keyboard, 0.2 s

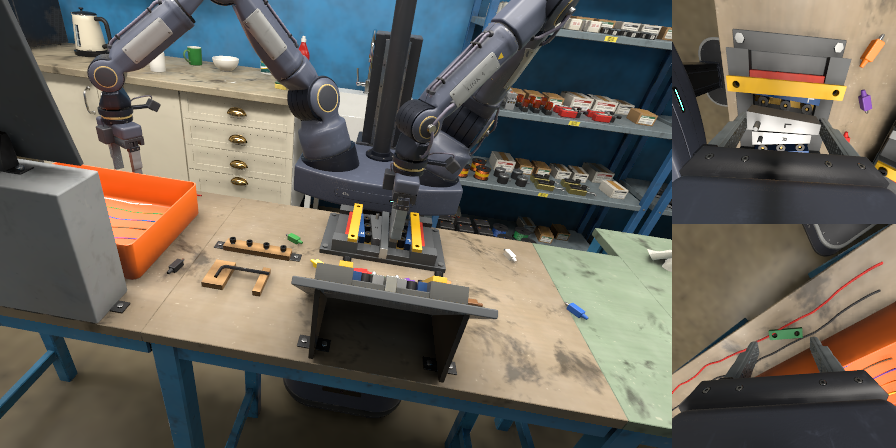R -469 427 864, 0 100 0, 81 0 -58, 74. L 177 423 721, -1 100 0, -14 0 -99, 100. Base. Camera 487, 5 52 85, 100 -10 0

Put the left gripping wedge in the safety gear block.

L> f5 x10
